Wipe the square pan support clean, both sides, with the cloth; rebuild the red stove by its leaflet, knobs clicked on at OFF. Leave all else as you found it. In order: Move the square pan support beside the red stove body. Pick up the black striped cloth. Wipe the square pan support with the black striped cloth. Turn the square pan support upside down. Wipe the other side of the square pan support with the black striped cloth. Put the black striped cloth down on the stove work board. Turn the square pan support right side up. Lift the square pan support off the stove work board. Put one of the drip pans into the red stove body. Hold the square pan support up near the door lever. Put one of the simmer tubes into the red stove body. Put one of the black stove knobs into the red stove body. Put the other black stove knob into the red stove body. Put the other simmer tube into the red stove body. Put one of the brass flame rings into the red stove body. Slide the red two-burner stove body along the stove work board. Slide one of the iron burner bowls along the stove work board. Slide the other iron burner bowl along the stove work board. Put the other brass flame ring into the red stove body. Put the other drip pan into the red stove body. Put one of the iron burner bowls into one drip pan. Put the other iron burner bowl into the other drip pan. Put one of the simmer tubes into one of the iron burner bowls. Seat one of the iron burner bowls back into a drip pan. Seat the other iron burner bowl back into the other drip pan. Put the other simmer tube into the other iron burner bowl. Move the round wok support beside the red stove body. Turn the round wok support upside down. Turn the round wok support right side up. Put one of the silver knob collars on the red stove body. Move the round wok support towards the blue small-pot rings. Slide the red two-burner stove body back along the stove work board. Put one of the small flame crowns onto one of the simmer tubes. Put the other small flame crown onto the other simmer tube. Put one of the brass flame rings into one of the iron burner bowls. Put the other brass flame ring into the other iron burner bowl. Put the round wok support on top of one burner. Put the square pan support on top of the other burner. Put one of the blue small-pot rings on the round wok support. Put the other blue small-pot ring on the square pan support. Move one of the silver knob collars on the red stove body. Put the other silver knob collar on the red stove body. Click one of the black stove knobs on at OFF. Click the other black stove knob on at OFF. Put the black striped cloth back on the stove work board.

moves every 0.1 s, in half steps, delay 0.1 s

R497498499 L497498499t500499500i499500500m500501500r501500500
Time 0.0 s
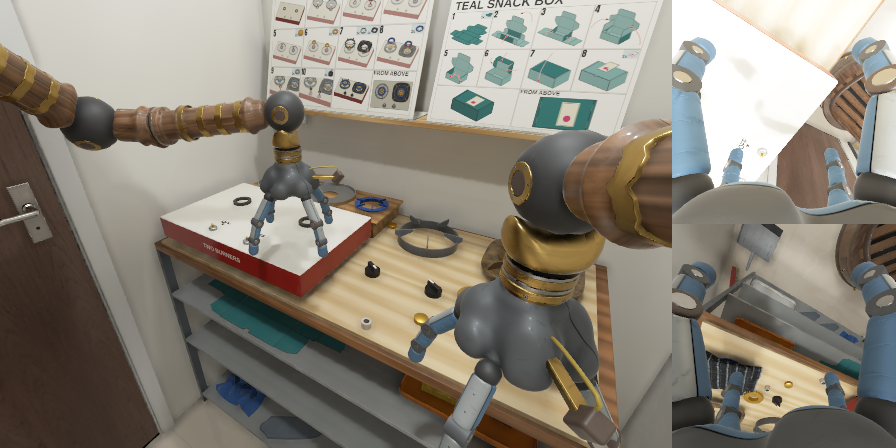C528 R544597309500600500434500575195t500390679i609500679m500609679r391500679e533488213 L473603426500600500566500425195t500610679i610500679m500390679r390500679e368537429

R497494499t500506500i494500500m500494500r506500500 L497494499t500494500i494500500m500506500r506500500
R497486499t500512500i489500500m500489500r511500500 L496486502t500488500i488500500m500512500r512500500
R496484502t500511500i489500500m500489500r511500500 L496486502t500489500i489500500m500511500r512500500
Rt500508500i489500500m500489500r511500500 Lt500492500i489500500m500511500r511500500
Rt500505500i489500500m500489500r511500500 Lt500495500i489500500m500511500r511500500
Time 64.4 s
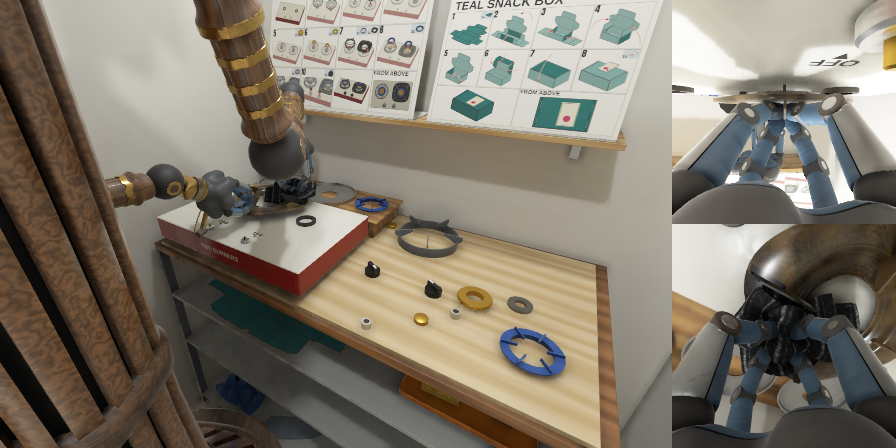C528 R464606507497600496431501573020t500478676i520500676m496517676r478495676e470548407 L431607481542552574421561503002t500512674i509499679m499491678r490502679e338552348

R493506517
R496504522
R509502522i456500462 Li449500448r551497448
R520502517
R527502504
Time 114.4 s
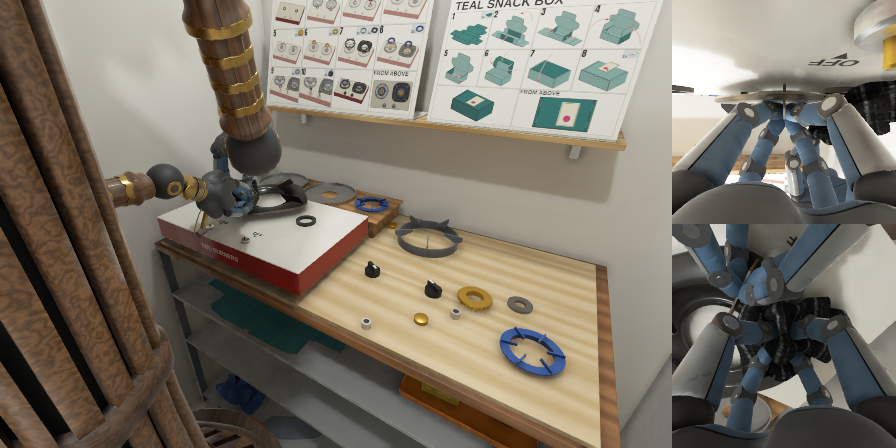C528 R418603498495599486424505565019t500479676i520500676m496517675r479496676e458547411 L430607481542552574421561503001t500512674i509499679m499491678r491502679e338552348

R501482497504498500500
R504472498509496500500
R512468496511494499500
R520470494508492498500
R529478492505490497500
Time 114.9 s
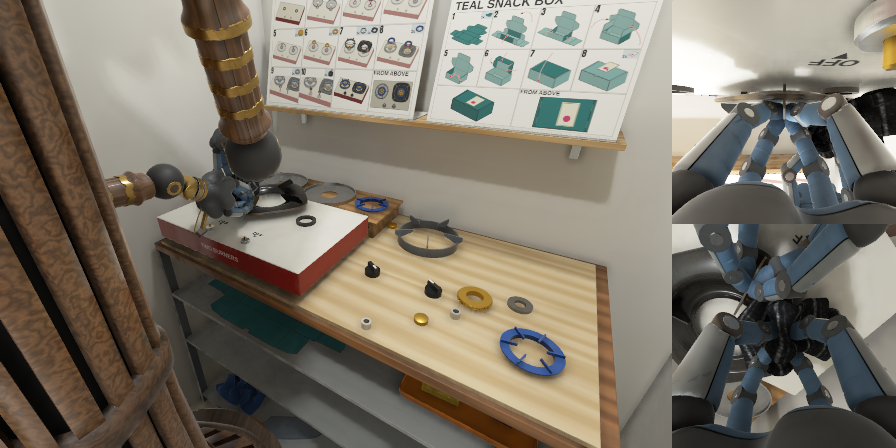C528 R420597498497600493422502563018t500479676i519500675m496517675r479496676e458549408 L430607481542552574421561503001t500512674i509499679m499491678r491502679e338552348

R538486487505490497500
R543494483504492498500
R544500480502492499500
R540508482500492500500
R534514483
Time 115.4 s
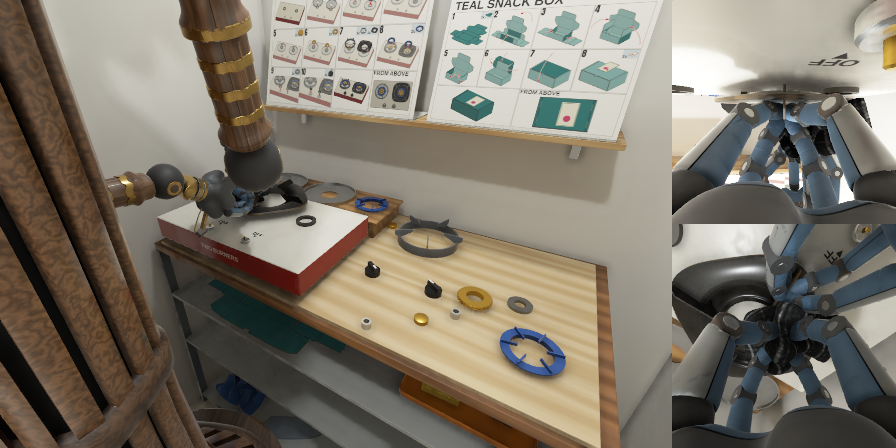C528 R431595495498600497418500557018t500479676i519501675m495517675r478496676e460551401 L430607481542552574421561503001t500512674i509499679m499491678r491502679e338552348

R525518483498498501500
R515520486496498502500
R511518490
R508516489
R506516490
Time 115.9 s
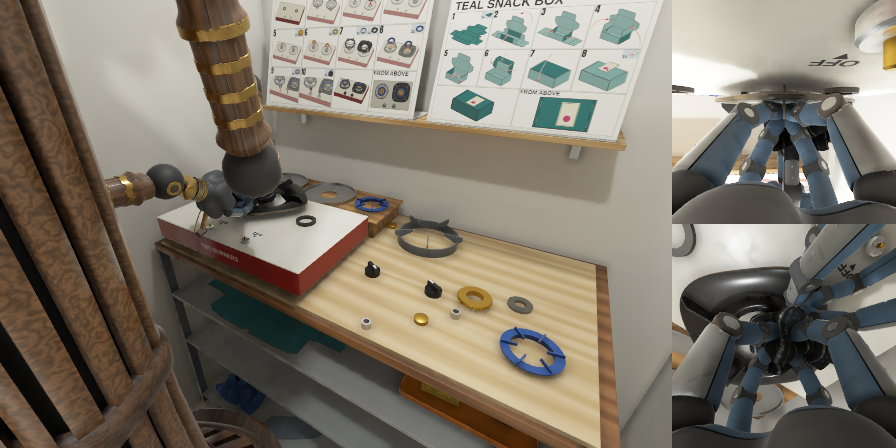C528 R435598492496600496417499556018t500480675i518502675m494518675r478496676e460552396 L431607481542552574421561503001t500511674i509499679m499491678r491502679e338552348

R504514491496498497500i457498463
hold
hold
hold
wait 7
R506510490
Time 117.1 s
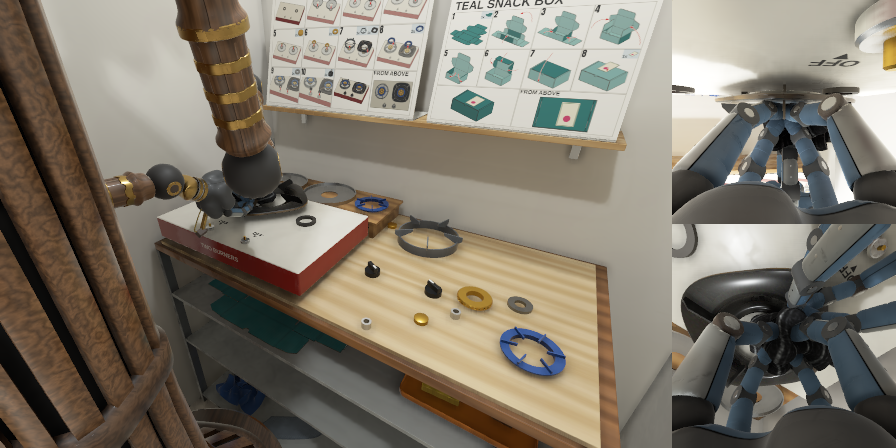C528 R436598492496600496417499556018t500480675i518502675m494518675r478496676e460553396 L431607481542552574421561503001t500511674i509499679m499491678r491502679e338552348

R507510487
R507510487
R503510487
R495510491
R489508497
